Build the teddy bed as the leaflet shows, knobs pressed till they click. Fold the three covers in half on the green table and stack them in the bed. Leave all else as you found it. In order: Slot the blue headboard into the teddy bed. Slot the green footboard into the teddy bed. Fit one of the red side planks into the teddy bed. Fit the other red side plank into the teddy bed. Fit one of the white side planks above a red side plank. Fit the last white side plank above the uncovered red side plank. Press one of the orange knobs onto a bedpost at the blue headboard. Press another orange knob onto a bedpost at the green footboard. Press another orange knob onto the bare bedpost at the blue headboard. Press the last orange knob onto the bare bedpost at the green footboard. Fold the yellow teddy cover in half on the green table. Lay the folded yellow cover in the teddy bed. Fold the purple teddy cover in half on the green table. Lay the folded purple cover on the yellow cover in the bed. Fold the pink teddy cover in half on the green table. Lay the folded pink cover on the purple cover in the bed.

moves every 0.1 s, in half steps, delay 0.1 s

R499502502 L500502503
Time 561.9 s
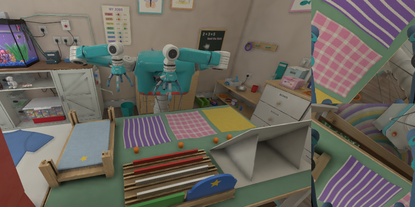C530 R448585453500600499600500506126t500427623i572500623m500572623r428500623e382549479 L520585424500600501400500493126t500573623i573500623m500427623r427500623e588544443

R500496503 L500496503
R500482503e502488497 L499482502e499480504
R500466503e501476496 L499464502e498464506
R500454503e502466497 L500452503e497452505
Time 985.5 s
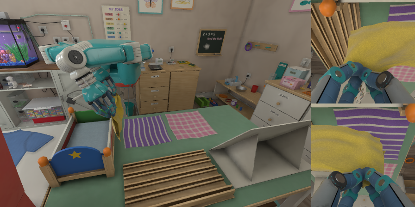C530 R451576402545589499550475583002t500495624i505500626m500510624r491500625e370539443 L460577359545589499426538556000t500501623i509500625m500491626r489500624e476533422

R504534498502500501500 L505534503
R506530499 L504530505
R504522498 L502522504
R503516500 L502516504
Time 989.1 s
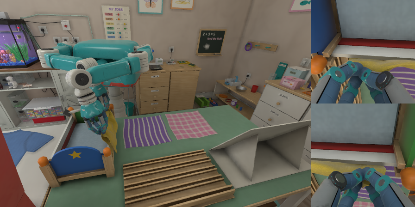C530 R438596402522597491554496584002t500495624i505500626m500510625r491500625e366544441 L448597359522597491419523554000t500501623i509500625m500491626r489500624e485543420

R479518495495500514500 L480518498494500513500
R480518493495500514500 L479518495494500513500
R480518493495500514500 L479518495495502514500
R479518492495500514500 L478518497496502512500i466500472
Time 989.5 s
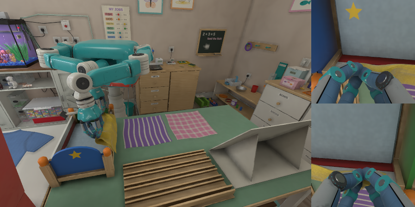C530 R432601400511598486555506584002t500495624i505500626m500510625r491500625e365544441 L441602357511598486417517553000t500501623i509500625m500491626r489500624e485546420

R479518492495500514500 L477518498495500511500
R479518495495500511500 L478518497494500513500
R479518495495500511500 L478518497496500512500
R479516495495500511500 L478518497495500511500
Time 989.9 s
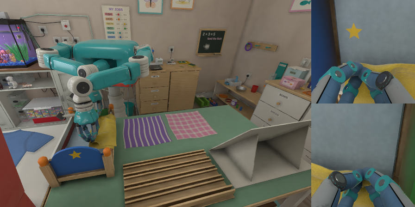C530 R427604399503599483554512583002t500495624i505500626m500510625r491500625e364544441 L437605356504598483416512553000t500501623i509500625m500491626r489500624e485548420

R477516494496500509500 L477516498495500511500
R479518495496500509500m500465472 L478516497495500511500
R479518495495500511500 L478516497496500509500
R477516494496500512500 L478516497496500509500
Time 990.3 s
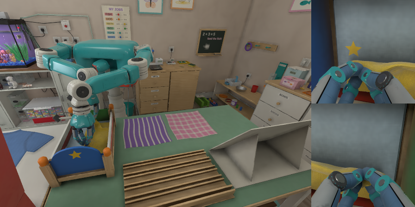C530 R421608398496598480553519583002t500495624i505500626m500510625r491500625e363545441 L431609355496598480415507553000t500501623i509500624m500491626r489500624e484551420

R479514495498500510500 L480514498496500509500
R483514496497500508500 L484512498496500509500
R490510498497500505500 L488510499497500508500
R492506497497500505500 L492508501
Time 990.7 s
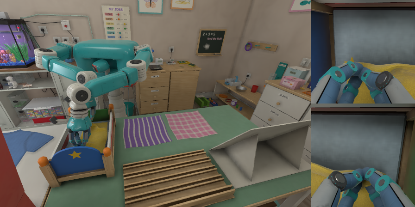C530 R416611397490597477551525582002t500495623i505500626m500510625r491500625e362545441 L426612354490597477415503552000t500501623i508500624m500491626r489500624e482554420

R497504498 L496504502499500502500
hold
hold
R504500501
hold
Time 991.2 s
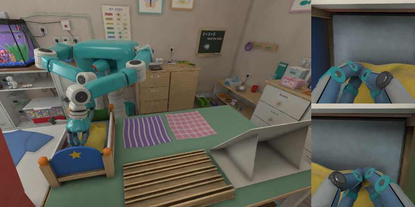C530 R415611396488596476551527582002t500495623i505500626m500510625r491500625e361545441 L425612354489596476415503552000t500501623i508500624m500491626r489500624e481554420

R503502500 L502500501
R501504498 L500502500499500502500
R497506498500500503500 L496506499
R495506497 L496508499500500503500
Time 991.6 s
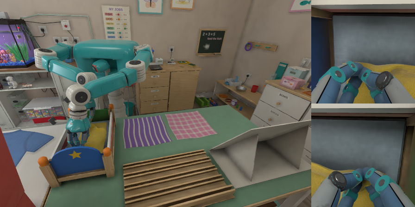C530 R415612396488596476551527582002t500495623i505500626m500510625r491500625e361546441 L424612353488596476415503552000t500501623i508500624m500491626r489500624e481555420

R495508497498500503500 L496508499499500504500
R495508497498500503500 L496506499
R494508498 L496506499498500503500
R494508498500500503500 L493506500
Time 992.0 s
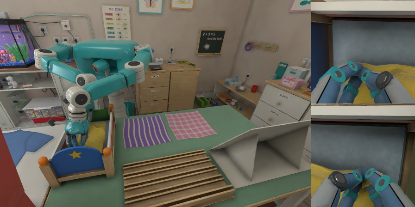C530 R413613396486596475550528582002t500495623i505500626m500510625r491500625e361546441 L423614353486596476415501552000t500501623i508500624m500491626r489500624e479556421

R495508497 L494508498499500502500
R495506497498500503500 L496506499499500502500
R495506497498500503500 L496506499498500503500
R497506498 L496508499499500504500
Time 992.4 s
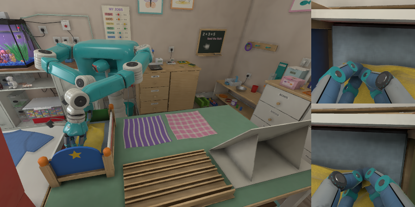C530 R411615395485596475550529582002t500495623i505500626m500510625r491500625e360547440 L421616352485596475415500552000t500501623i508500624m500491626r489500624e477557421

R495508497500500503500 L496508499
R493508495499500504500 L494506501499500502500
R495508497 L494506501498500503500
R498506499 L497506500
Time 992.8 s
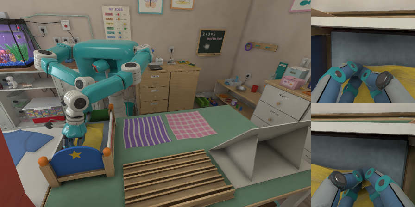C530 R410616394483595475549530581002t500495623i505500626m500510625r491500625e360547440 L419617351483595475415499552000t500501623i508500624m500491626r489500624e475558422

R498504499499500502500 L498504499
hold
hold
R503502500
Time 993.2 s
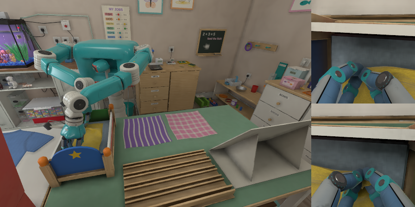C530 R409617394482595474549531581002t500495623i505500626m500510625r491500625e359548440 L418618351482595474415498552000t500501623i508500624m500491626r489500624e473558422

hold
hold
R503500500t500523484i465500471m500466473r535500472 Lt500478483i467500473m500537470r533500474
R503498500t500513490i477500482m500476483r524500482 L502498504t500489490i478500483m500526480r523500483
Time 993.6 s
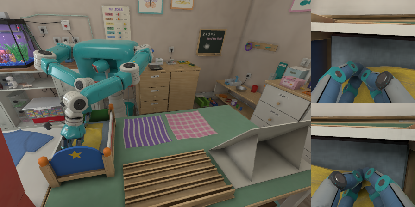C530 R409617394482595474549531581002t500495623i505500626m500510625r491500625e359548440 L418618351482595474415498552000t500501623i508500624m500491626r489500624e473558422

Rt500495497i500500493m500497494r503500493 Lt500508498i498500495m500504493r504500495
Rt500484500i515500497m500510498r489500498 Lt500521501i512500499m500489497r491500499
Rt500482500i517500497m500512499r487500498 Lt500522501i514500499m500487497r489500499
Rt500484502i518500499m500513501r486500500 Lt500520502i515500501m500486499r489500501
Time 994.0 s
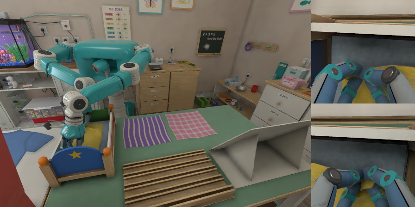C530 R409617394482595474549531581008t500491621i508500623m500512622r489500622e359548440 L418618351482595474415498552004t500507621i510500622m500489623r487500623e473558422

Rt500494501i509500501m500507501r493500501 Lt500507500i507500501m500492501r494500501
Rt500500501i503500501m500502501r498500501 Lt500501500m500498501
Rt500502500i499500501m500499500 Lt500497499i497500499m500502500r504500499
Lt500490496i486500494m500514494r515500493
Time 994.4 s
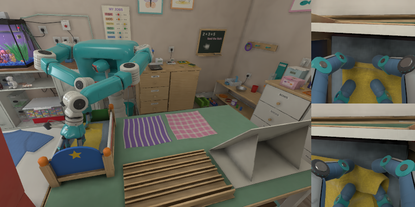C530 R409617394482595474549531581033t500477623i523500623m500523623r477500623e359548440 L418618351482595474415498552034t500524623i523500623m500477623r478500623e473558422

Lt500484492i477500488m500523488r524500487
L505498503t500485493i479500489m500521489r521500488
R504492498 L505492503t500493498i490500496m500509496r509500496
R505484496 L503484502t500512507i516500508m500486507r484500508
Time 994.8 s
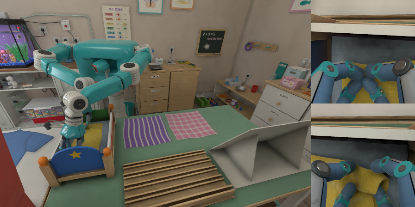C530 R409617394482595474549531581030t500478623i522500623m500522623r478500623e359548440 L418618351482595474415498552004t500510617i506500616m500493616r495500615e473558422

R505474496 L503472502t500512506i516500507
R505474496 L502474504
R504486498 L504486505t500504501
hold
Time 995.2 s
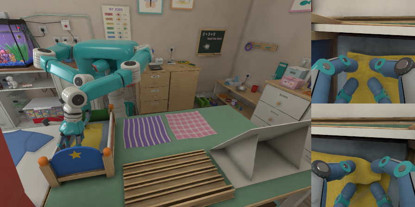C530 R409611393482595474549531581030t500478623i522500623m500522623r478500623e360545440 L418613351482595474415498552027t500521623i520500622m500480623r480500623e475555421

hold
R502492501 L504492505r499500500
R502484501 L505484506
R502474501 L505474506
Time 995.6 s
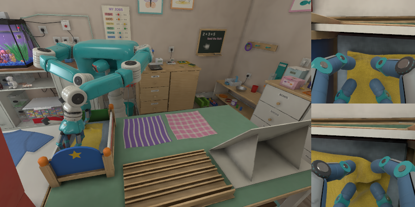C530 R409611393482595474549531581030t500478623i522500623m500522623r478500623e359544440 L418612351482595474415498552029t500522623i522500623m500479623r479500623e475555421

R499466502 L505466506
R497460500501500498500 L506458509501500498500
R496454502 L507454510
R498450503500500497500 L507452510
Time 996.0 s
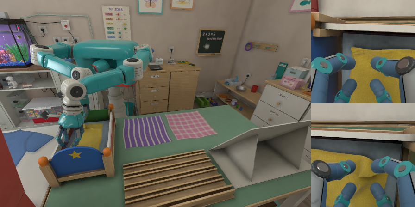C530 R408604394482595475549531581030t500478623i522500623m500522623r478500623e357540440 L419605352483595474415499552030t500522623i522500623m500479623r478500623e478551420

R499452502 L507452510501500498500
R496452502 L507452510
R496452502501498498500 L505454511
R499458502 L507460510
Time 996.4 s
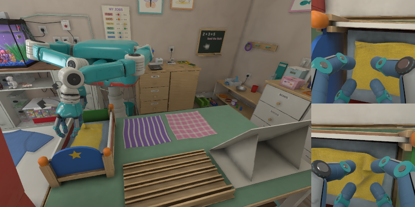C530 R407593394484595474550530581030t500478623i522500623m500522623r478500623e355534441 L420594353484595475415499552030t500522623i522500623m500479623r478500623e480545420

R499462502 L507462507500498497500
R499472502 L505472506
R500480500 L504482505
L505492503
